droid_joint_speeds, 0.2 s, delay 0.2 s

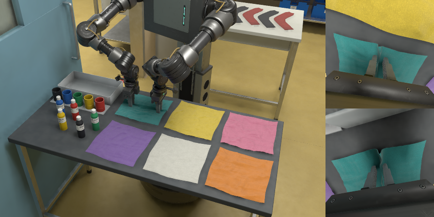R joints 71 11 -119 109 -65 -28 80, 343 -101 13, 0 0 -100, -96 -28 0, 18. L joints 71 -1 -123 110 -65 -29 126, 296 53 13, 0 0 -100, 96 28 0, 17. Torso joints 864. Base. Camera 1478 931 1142, -64 -47 -61, -59 80 1

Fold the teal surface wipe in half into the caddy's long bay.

[0.01, 0.01, 0.00, 0.01, 0.00, 0.00, 0.00, 0.85, -0.02, -0.02, -0.01, -0.01, -0.01, -0.02, 0.04, 0.85, 0.000, 0.000, 0.000, 0.00]
